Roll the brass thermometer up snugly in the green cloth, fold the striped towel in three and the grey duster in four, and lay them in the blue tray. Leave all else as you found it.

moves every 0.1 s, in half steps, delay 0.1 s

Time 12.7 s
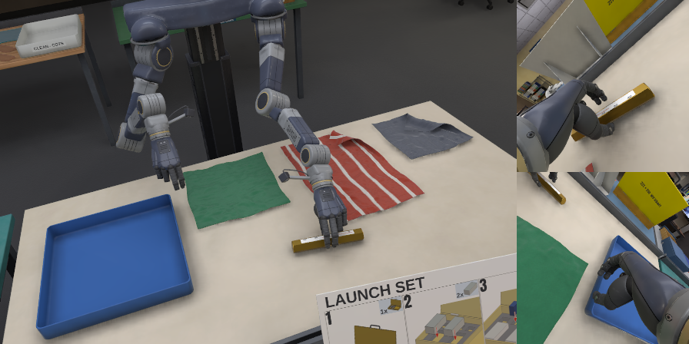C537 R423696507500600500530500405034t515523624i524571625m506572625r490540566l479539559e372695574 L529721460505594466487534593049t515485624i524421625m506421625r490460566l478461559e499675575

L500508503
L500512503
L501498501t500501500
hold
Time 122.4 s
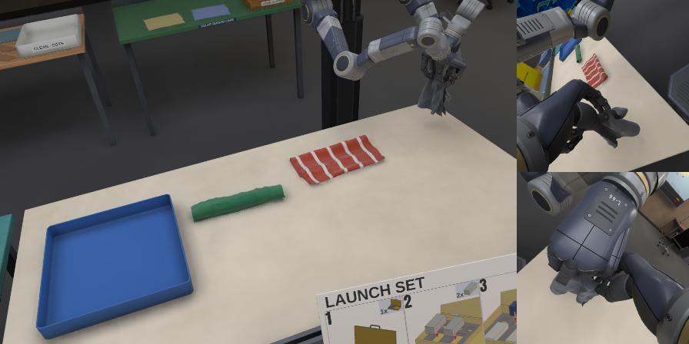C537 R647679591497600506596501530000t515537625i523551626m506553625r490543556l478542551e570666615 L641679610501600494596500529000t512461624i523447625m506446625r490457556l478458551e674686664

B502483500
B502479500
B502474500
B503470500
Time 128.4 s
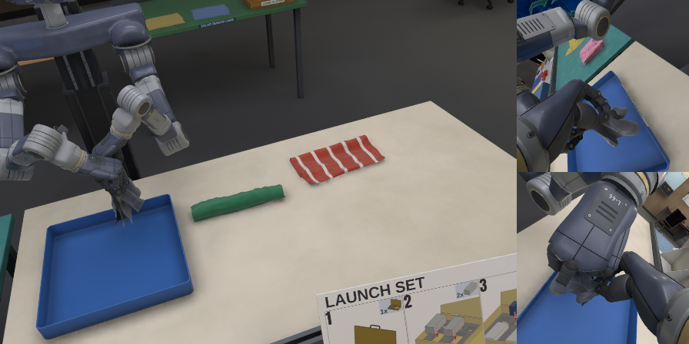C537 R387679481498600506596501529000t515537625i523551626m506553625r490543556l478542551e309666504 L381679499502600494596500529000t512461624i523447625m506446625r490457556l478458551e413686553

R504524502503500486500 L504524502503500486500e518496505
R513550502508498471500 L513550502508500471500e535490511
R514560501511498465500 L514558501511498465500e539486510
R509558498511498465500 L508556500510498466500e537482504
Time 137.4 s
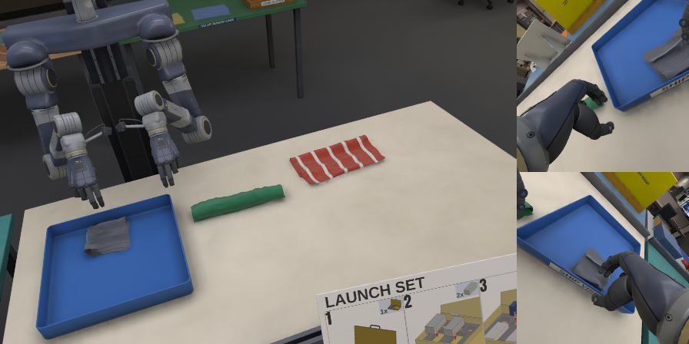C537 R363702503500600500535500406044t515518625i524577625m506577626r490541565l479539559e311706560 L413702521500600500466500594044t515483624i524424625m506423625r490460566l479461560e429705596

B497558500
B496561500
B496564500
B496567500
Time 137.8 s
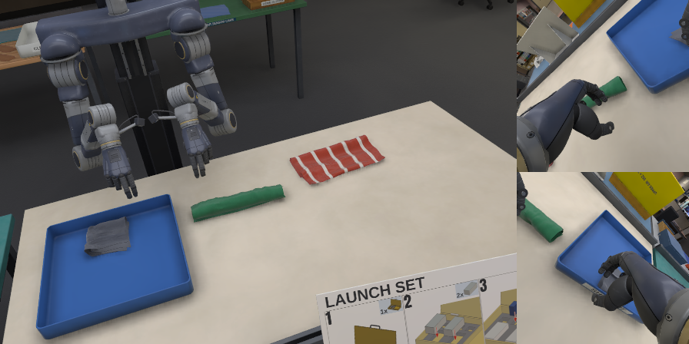C537 R387702512500600500535500406044t515518625i524577625m506577626r490541565l479539559e335706569 L438702530500600500466500594044t515483624i524424625m506423625r490460566l479461560e453705605

B496569500
B496570500
B496571500
B496572500
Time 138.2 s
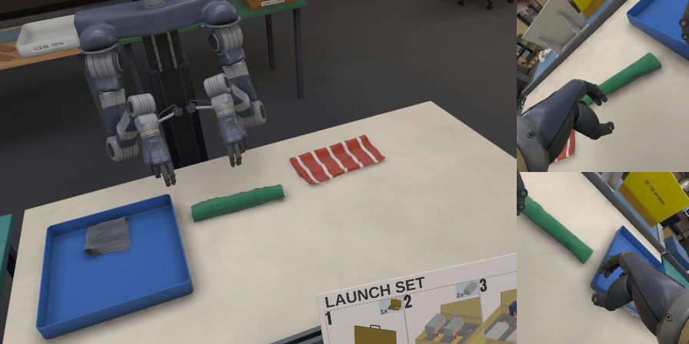C537 R416702523500600500535500406044t515518625i524577625m506577626r490541565l479539559e363706580 L466702541500600500466500594044t515483624i524424625m506423625r490460566l479461560e482706616

B496573500
B496572500
B496571500
B496570500
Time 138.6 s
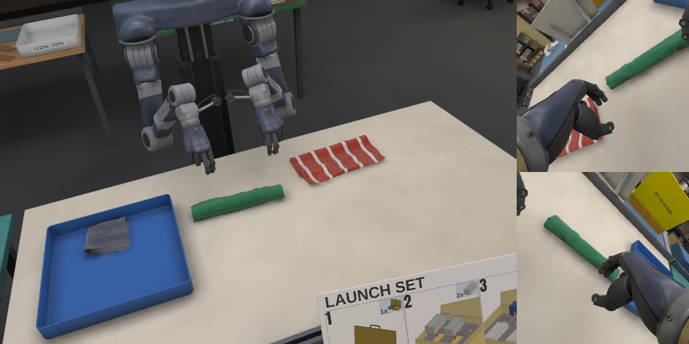C537 R446702534500600500535500406044t515518625i524577625m506577626r490541565l479539559e393706591 L496702552500600500466500594044t515483624i524424625m506423625r490460566l479461560e512706627

B496568500
B497566500
B497563500
B496560500
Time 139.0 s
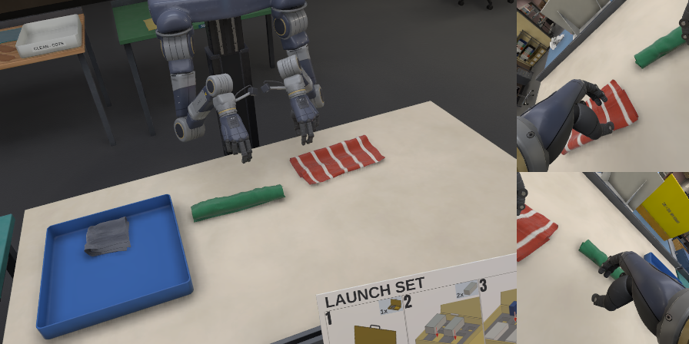C537 R474702545500600500535500406044t515518625i524577625m506577626r490541565l479539559e422706602 L525702563500600500466500594044t515483624i524424625m506423625r490460566l479461560e540706638

B496556500
B497553500
B498548500
B498544500
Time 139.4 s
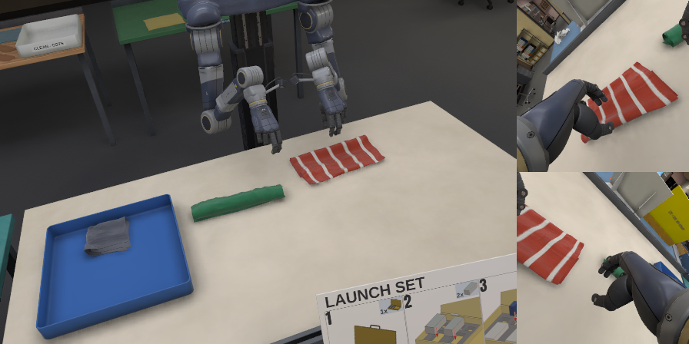C537 R498702554500600500535500406044t515518625i524577625m506577626r490541565l479539559e446706611 L549702572500600500466500594044t515483624i524424625m506423625r490460566l479461560e564706647

B498539500
B498534500
B498528500
B498523500
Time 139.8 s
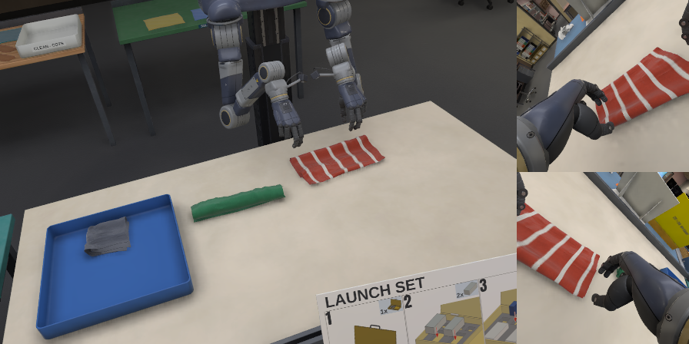C537 R515702560499600500535500406044t515518625i524577625m506577626r490541565l479539559e462706617 L565702578499600500466500594044t515483624i524424625m506423625r490460566l479461560e580706653

B499518500
B500512500
B500506500
hold
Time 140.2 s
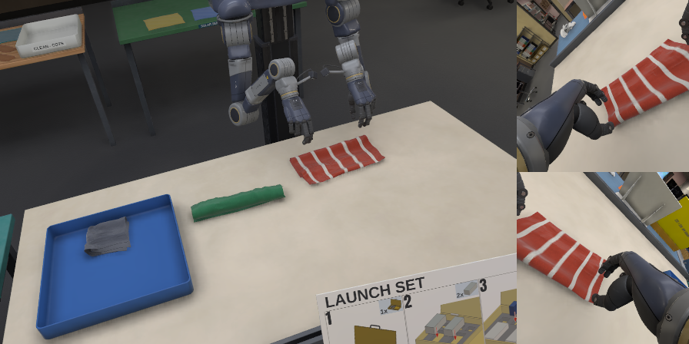C537 R523702563500600500535500406044t515518625i524577625m506577626r490541565l479539559e470706620 L573702581499600500466500594044t515483624i524424625m506423625r490460566l479461560e588706656

hold
hold
hold
hold
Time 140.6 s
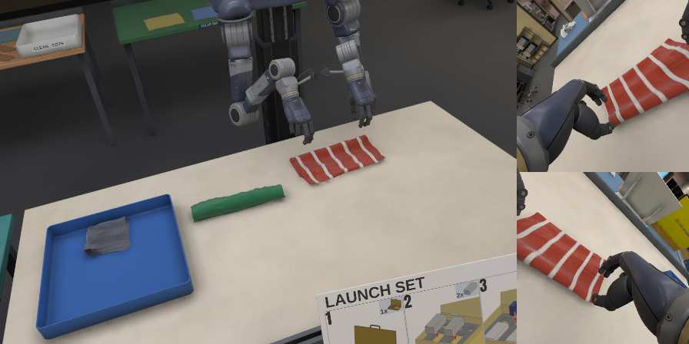C537 R522702563500600500535500406044t515518625i524577625m506577626r490541565l479539559e470706620 L573702581500600500466500594044t515483624i524424625m506423625r490460566l479461560e589705656

R497530506500502500500 L500532500500502500500
R494564508500506500500 L500564500500506500500
R493582510500506500500 L500582500500506500500
R493582510499506499500 L500584500499504499500
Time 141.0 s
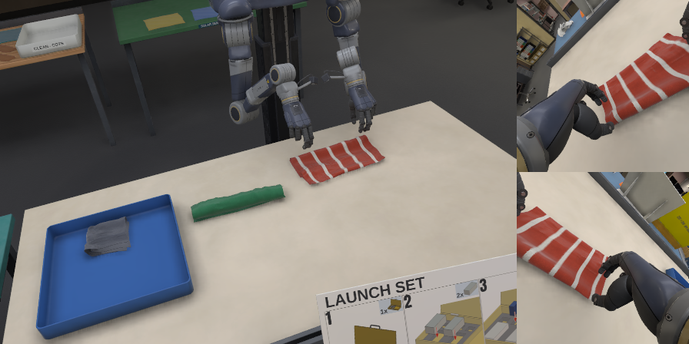C537 R522709564500600501533501406044t515518625i524577625m506577626r490541565l479539559e469708628 L573709581499600500468499595044t515483624i524424625m506423625r490460566l479461560e584707663

R494568505 L500568500
R499546501 L501546501
R500522500 L500522500
L499506501500500500500
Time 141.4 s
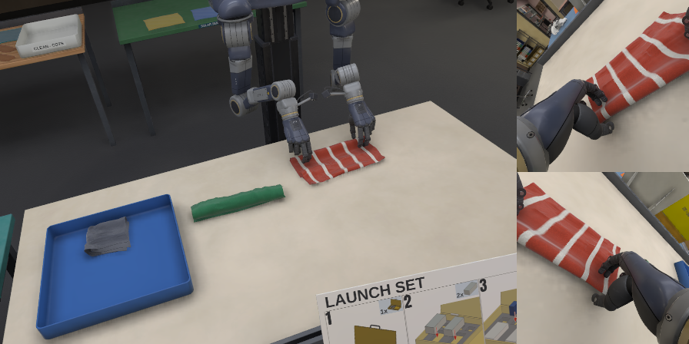C537 R521724565500600500530500405044t515518625i524577625m506576625r490541565l479539559e469708643 L573724581500600500469500595044t515483624i524424625m506424625r490460566l479461560e572708675

R500506503501500501500m500501500
Li500499500m500499501
Rt500506500i500496500m500496500 Lt500495500i500503500m500503501
R500504500 L500506500i500504500m500504500
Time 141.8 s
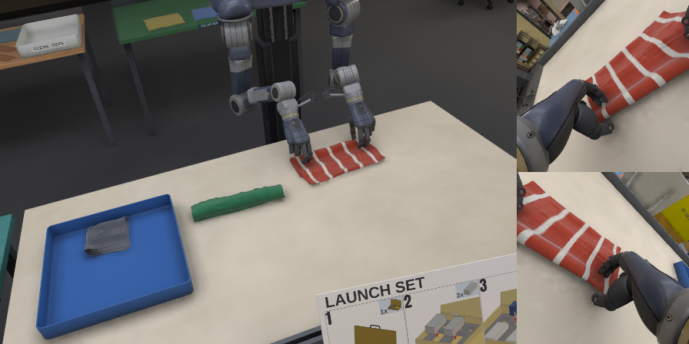C537 R521724564500600499530499405043t515517625i524576625m506576625r490541565l479539559e469708644 L573724581500600499470501595043t515483624i524425625m506424625r490460566l479461560e572708676

R500504497 L500506497t500495500m500504500
R500506497t500505500i500496501m500496501 L502506496t500496500i500504500m500504500
R500506497t500504500i500496501m500496501 L500506497t500497500i500504500m500504500
R500506497t500504500i500496501m500496501 L501506499t500497501i500504501m500504501
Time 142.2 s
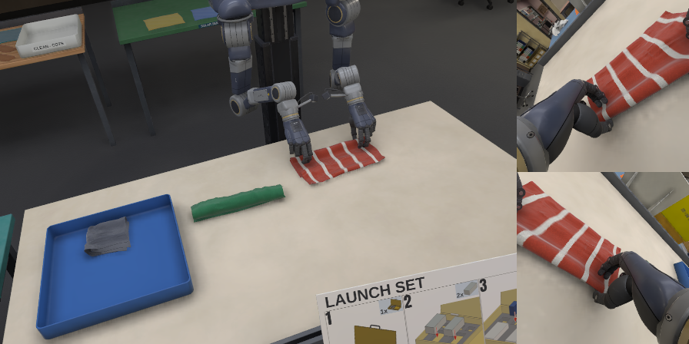C537 R522724564500600499531499405033t515524625i524572625m506571625r490541565l479539559e469708643 L574724580500600499470501595033t515477624i524429625m506429624r490460566l479461560e573708675

R502506496t500505500i500494500m500495500 L500506497t500497500
R502506496t500505500i500494500m500495500 L500506497t500496500i500504500m500504501
R500506497t500505500i500494500m500495500 L500506497t500494500i500505500m500504501
R501506499t500505500i500494500m500495500 L502506496i500505500m500504500
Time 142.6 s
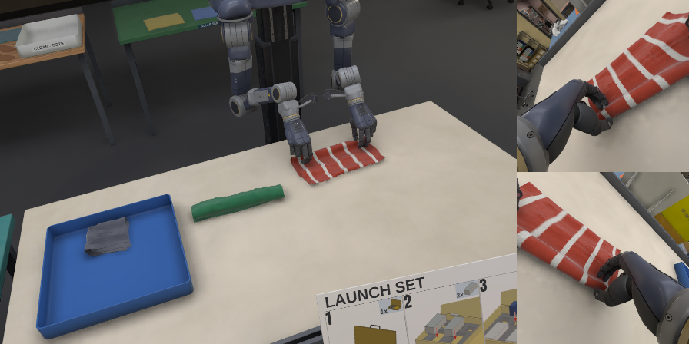C537 R522724562500600499530499405021t515529625i524565626m506565625r490541565l479539559e469708641 L574724578500600499469501595025t515474625i524434625m506434625r490460566l479461560e574708673

R501506499t500505500i500494500m500495500 L500506497t500495500i500504500m500505500
R501506499t500505500i500494500m500495500 L500506497t500493499i500505500m500505500
R500506497t500506500i500494500m500495500 L500506497t500493499i500505500
R500506497t500507499i500493499m500495500 L500506497t500493499i500505500m500504500
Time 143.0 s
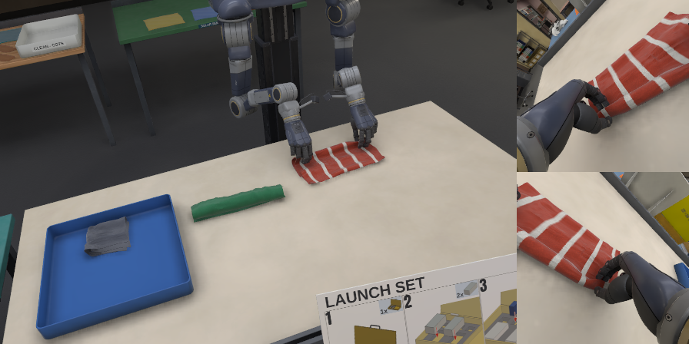C537 R522724561500600499530499405011t515533625i524559626m506559625r490541565l479539559e469708639 L574724577500600499469501595016t515470625i524439625m506439625r490460566l479461560e576708672

R500508497t500504499i500493499m500495500 L502506496i500505500m500504500
R502508496i500498499m500494499 L502508496t499499499i500505500m500504500
R502508496m500494499 L502508496i500506500m500505500
Rm500494500 Lm500505500
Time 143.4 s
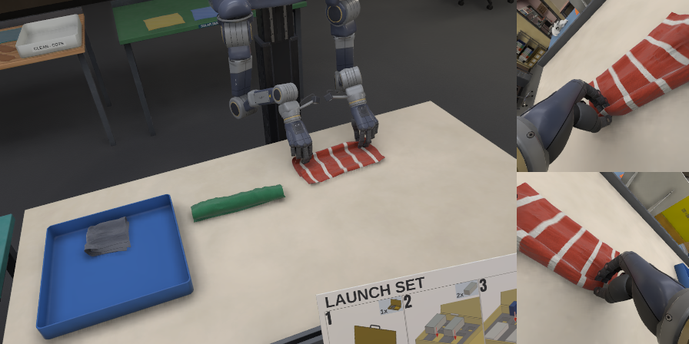C537 R523724560500600499530499405008t515531626i524554626m507555626r490541565l479539559e469708638 L575724576500600499469501595010t515469625i524444626m506444625r490460566l479461560e577708670

Rt500507498i500499500m499499499 Li500499500
Rt500513496i499496499m499497498l500500499 Lt500497500m500505500
Rt501519495i498494498m499495497r500500497l500500497 Lm500505500
Rt501521493i498492497m499493496 Lt500494499i500503499m500502499
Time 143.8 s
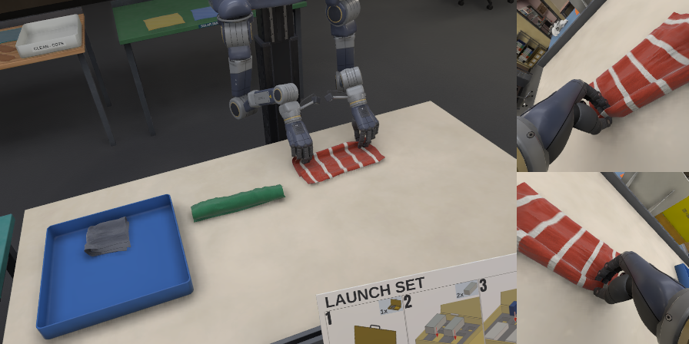C537 R523724559500600499531499405007t516532625i524554625m506553625r490541565l479540559e469708637 L575724575500600499469501595010t515471625i523447625m507447625r490460566l479461560e578708670

Rt500519494r500500497 Lt500487497i499507499m499504498r500499498l500500498
R499506501r500500497l501501498 Lt501482494i498510497m499506496r500500497
Rm500493497l501501498 Lt501482495l501500497
Rr500500497l501501498 Li498508497r500500497
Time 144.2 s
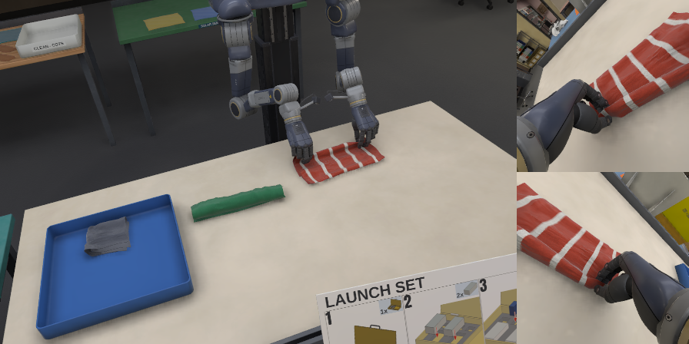C537 R523724560500600500531500405002t517536625i523553625m506553625r490541562l479540556e469708637 L575724575500600499470501595005t516469625i523448626m506449625r490460564l479461559e578708670

Rr500500497l500500498 L500506503r500500497l501499497
Rl500500498
Rr500501497l500500498 Lr500500497l500500498
Rl500501498 Lt500485495l500500498
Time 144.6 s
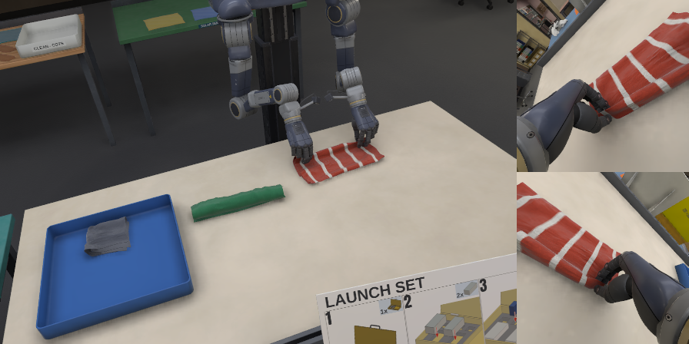C537 R523724560500600500531500405002t517535625i524553625m507553625r490541559l479540553e469708637 L575724575500600499470501595002t516467624i523450625m506450624r490460561l479460555e578708670

Lr500499497l500500498
Rr500501499l500501499 Ll500499498
L500506503r500499498l500499498
R499492499494500500500r499501499 L500492500496500498500r500499498
R500474494486500497500r499501499 L502476496487500495500
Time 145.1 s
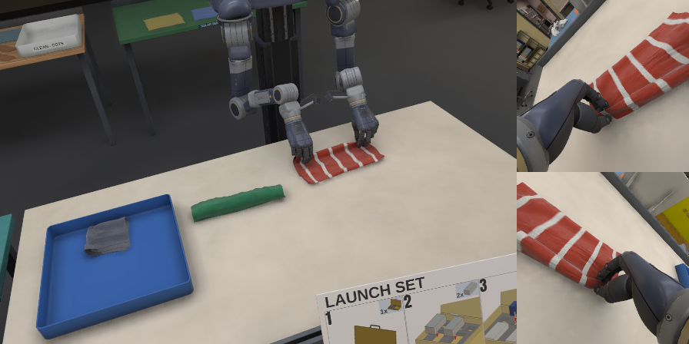C537 R523724560500600500531500405002t517535625i524553625m507553625r490542556l478542551e469708637 L575724575500600499470501595002t516467624i523450625m506450624r490459557l478459552e578708670

R502456493479500492500 L503458494479500492500m499506498r499499499l500499499
R502444493475500490500 L503444494473500492500r499498499
R502444493473500492500 L502442493473500492500
R502450493475502493500 L503448492476500492500m500506497
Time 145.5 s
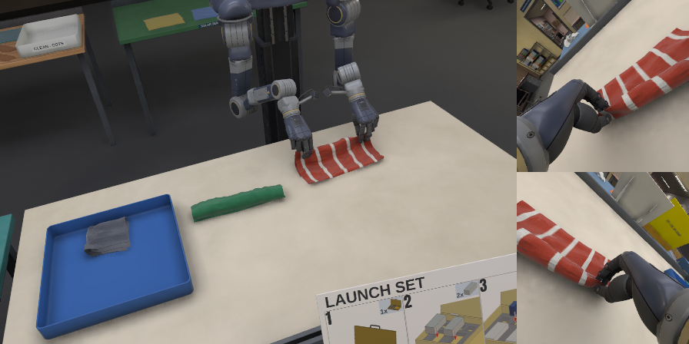C537 R524716557505599486530485406001t517536625i524553625m507552625r490543556l478542551e469708641 L575716573504599485470515594001t516466624i523450625m506450625r490458556l478458551e574708673

R502468496485502495500 L503466494485500495500i499507498
R501488499 L501488499493500498500
Lt501485495
Li498507497
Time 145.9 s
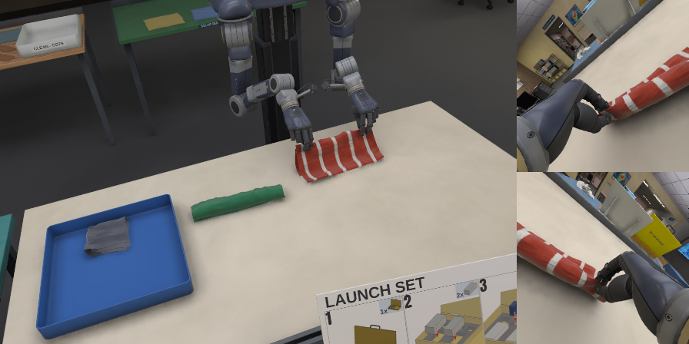C537 R524709555508596474529473408001t517536625i524553625m507552625r490543556l478542551e469708643 L576708572508596474471527592001t516466624i524451625m506450625r490457556l478458551e573708675

Lt500484495m499507497
R499498501
hold
L499500501
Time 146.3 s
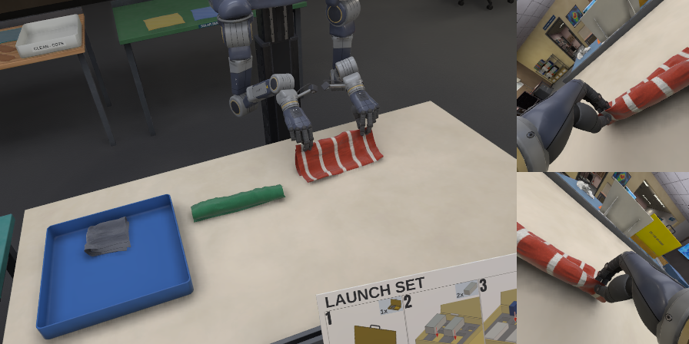C537 R524708555508596474529473408001t517536625i524553625m507552625r490543556l478542551e469708643 L576709572508596474471528592001t516467624i524451625m506451625r490457556l478458551e572708675

hold
L499500501
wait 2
R502468493496500498500 L502468496496500498500
R505436485492500497500 L503434486492500497500
R508416476489498497500 L507416478490500495500
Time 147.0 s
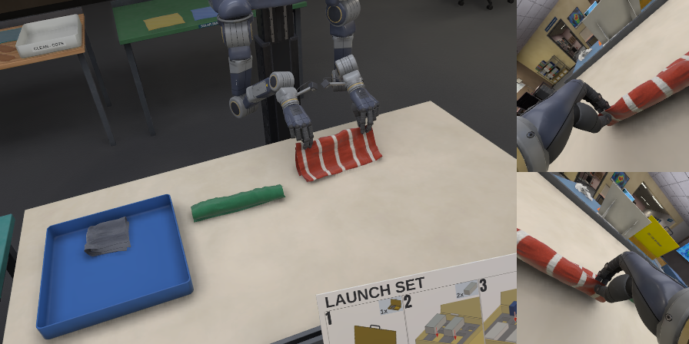C537 R524704554509596472528470409001t517536625i524553625m507552625r490543556l478542551e469708641 L576704570509595472471530591001t516466624i524451625m506451625r490457556l478458551e574708673

R511412468489498497500 L511410468489500497500e585482409
R516418453489500497500 L518418451487500498500
R520432436487502495500 L523432436489500497500
R526450422487502495500e506472413 L525450420489502497500
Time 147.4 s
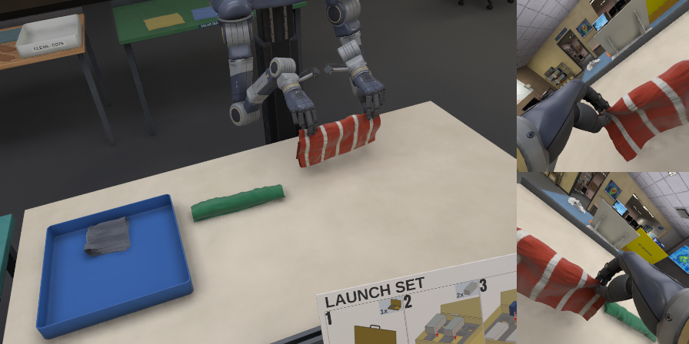C537 R528686544511592464528462412001t517536625i524553625m507552625r490543556l478542551e471706620 L580686561511592464472538588001t516466624i524451625m506451625r490457556l478458551e591705655

R528466415489500497500 L528464412489502497500
R528472409489500497500 L531472409489502497500
R529472411489500497500 L531474409487500495500
R529474411489502497500 L531474409486500497500e523464454
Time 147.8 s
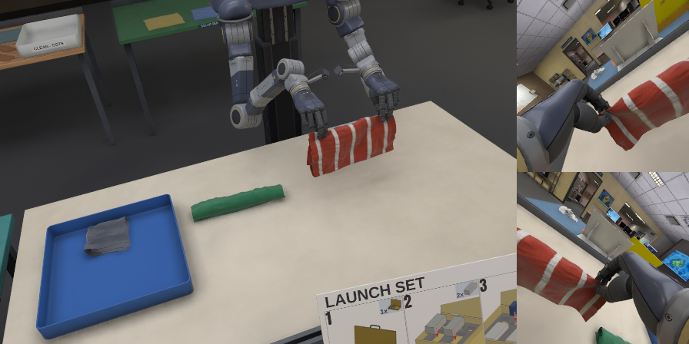C537 R534678525513589457526455415001t517537625i524553625m507552625r490543556l478542551e473700602 L586678541513589457474545585001t516466624i524451625m506450625r490457556l478458551e600697639

R528474409487502495500 L529474408487502498500
R528474409487500495500 L531474406489502497500
R528476412489500497500 L531476409489500497500
R526478419489500497500 L527478420489500497500
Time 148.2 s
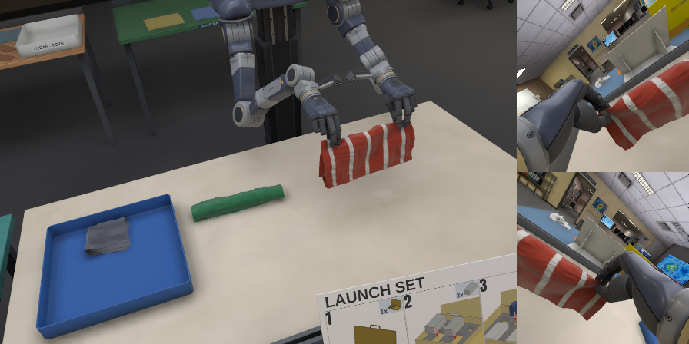C537 R541672504515585450525447419001t517537625i524553625m507552625r490543556l478542551e476692591 L593672519515585450475553581001t516466624i524451625m506450625r490457556l478458551e604688628

R521482434489500497500e511466465 L521482434490502495500
R511488465 L513490464
R502496490 L505498490497500500500
L500500503
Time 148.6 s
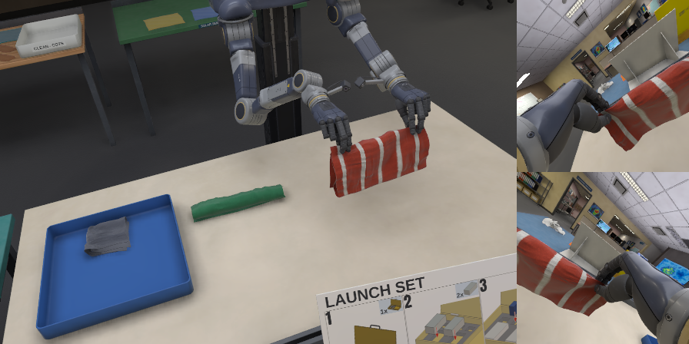C537 R545668492516582445524443421001t517537625i524553625m507553625r490543556l478542551e479684583 L596669507516582446477557579001t516466624i524451625m506450625r490457556l478458551e604681621

hold
hold
hold
hold
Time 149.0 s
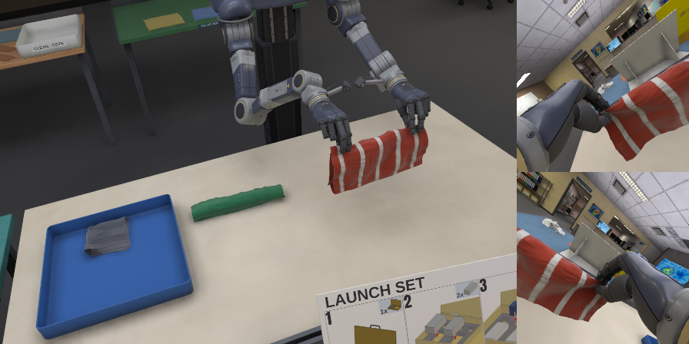C537 R544669492516582445524443422001t517537625i524553625m507553625r490543556l478542551e479685583 L596669507516582445476557579001t516466624i524451625m506450625r490457556l478458551e604681621

R499500501
hold
hold
hold
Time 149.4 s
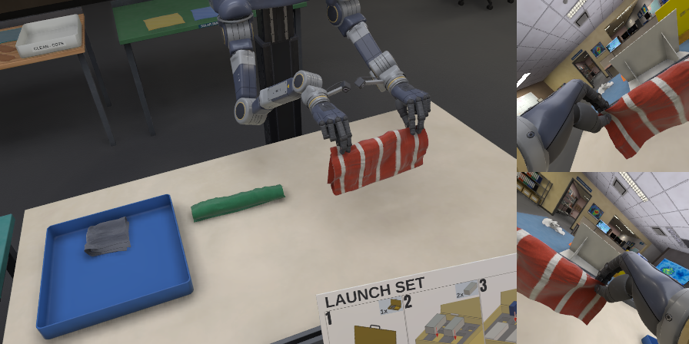C537 R544669492516582445524443422001t517537625i524553625m507553625r490543556l478542551e479685583 L596669507516582445476557579001t516466624i524451625m506450625r490457556l478458551e604681621

hold
hold
hold
hold
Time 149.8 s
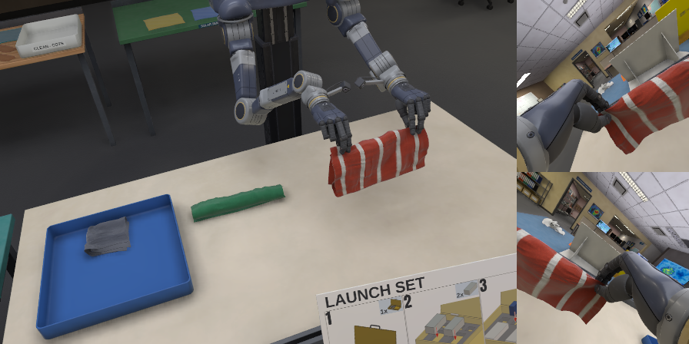C537 R544669492516582445524443422001t517537625i524553625m507553625r490543556l478542551e479685583 L596669507516582445476557579001t516466624i524451625m506450625r490457556l478458551e604681621

hold
hold
hold
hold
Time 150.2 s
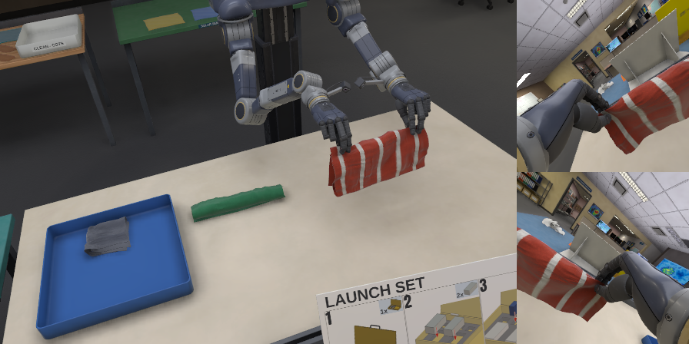C537 R544669492516582445524443422001t517537625i524553625m507553625r490543556l478542551e479685583 L596669507516582445476557579001t516466624i524451625m506450625r490457556l478458551e604681621

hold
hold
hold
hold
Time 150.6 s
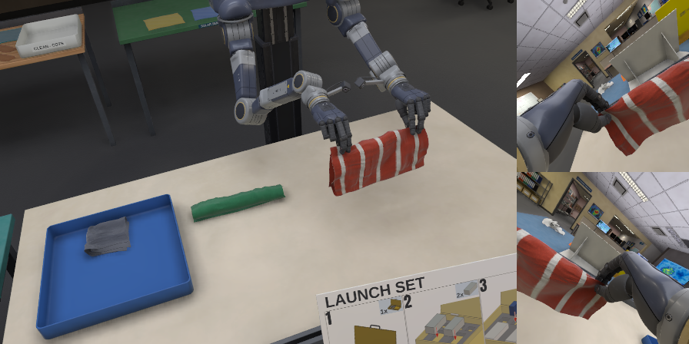C537 R544669492516582445524443422001t517537625i524553625m507553625r490543556l478542551e479685583 L596669507516582445476557579001t516466624i524451625m506450625r490457556l478458551e604681621

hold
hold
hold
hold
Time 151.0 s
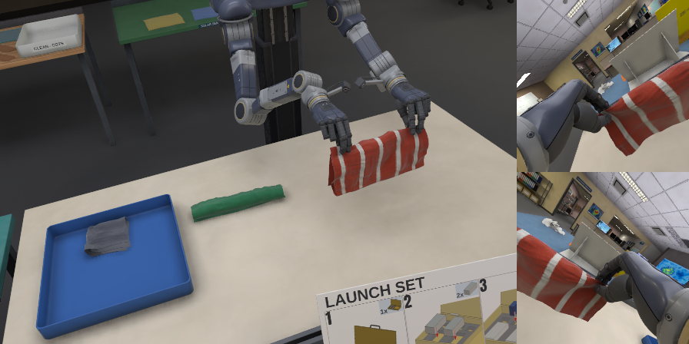C537 R544669492516582445524443422001t517537625i524553625m507553625r490543556l478542551e479685583 L596669507516582445476557579001t516466624i524451625m506450625r490457556l478458551e604681621

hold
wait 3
B500498500
B501493500
B501487500
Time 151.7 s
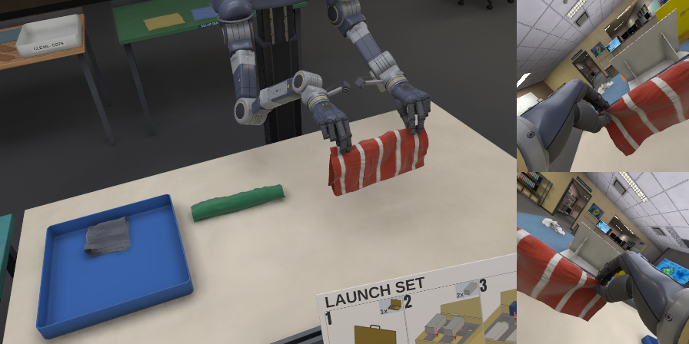C537 R544669492516582445524443422001t517537625i524553625m507553625r490543556l478542551e479685583 L596669507516582445476557579001t516466624i524451625m506450625r490457556l478458551e604681621

B501482500
B502476500
B503470500
B503465500
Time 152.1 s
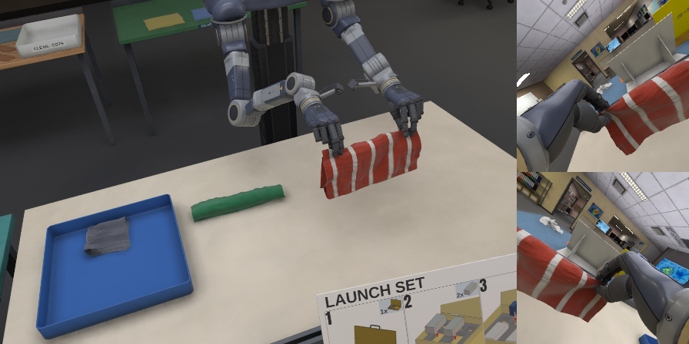C537 R537669489516582445524443422001t517537625i524553625m507553625r490543556l478542551e472685580 L589669505516582445476557579001t516466624i524451625m506450625r490457556l478458551e597681618

B503460500
B504455501
B505451501
B505447500
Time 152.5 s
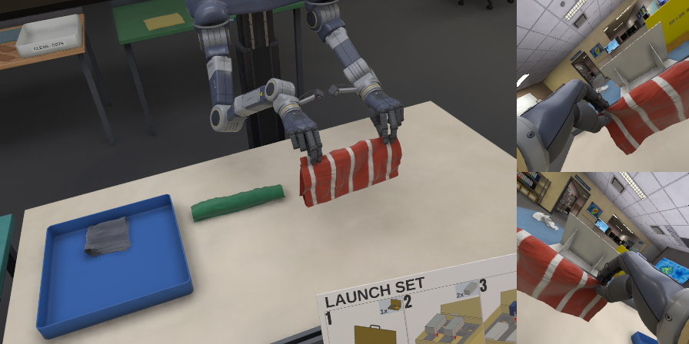C537 R521669482516582445524443422001t517537625i524553625m507553625r490543556l478542551e456685574 L573669498516582445476557579001t516466624i524451625m506450625r490457556l478458551e581681612

B505443500
B505439500
B505436500
B506434500
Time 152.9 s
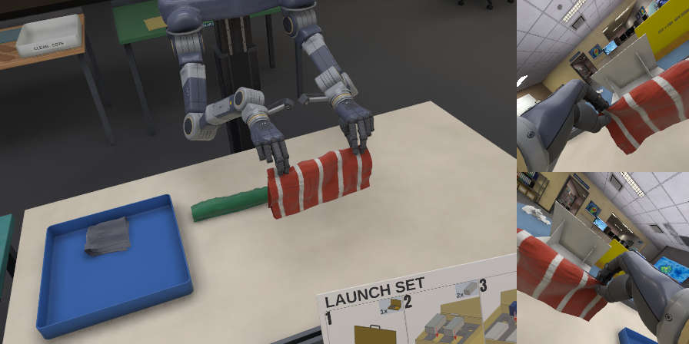C537 R498669472516582445524443422001t517537625i524553625m507553625r490543556l478542551e432685564 L550669488516582445476557579001t516466624i524451625m506450625r490457556l478458551e558681602

B506432501
B506430501
B506429500
B507428500
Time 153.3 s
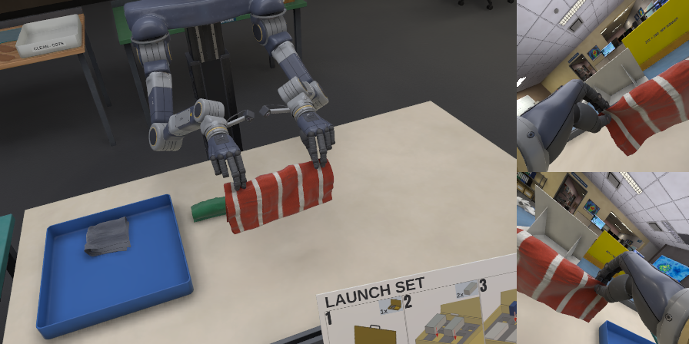C537 R471669461517582445524443422001t517537625i524553625m507553625r490543556l478542551e405685552 L523669477516582445476557579001t516466624i524451625m506450625r490457556l478458551e530681591

B507428500
B506428501
B506429501
B506430501
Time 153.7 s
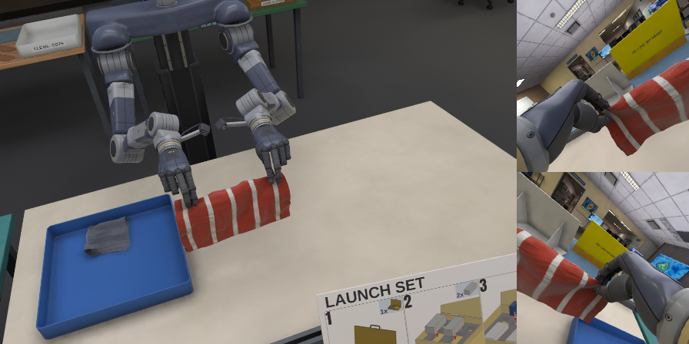C537 R441669448517582445524443422001t517537625i524553625m507553625r490543556l478542551e375685540 L493669464516582445476557579001t516466624i524451625m506450625r490457556l478458551e500681578

B506432500
B506434500
B506436500
B505439500
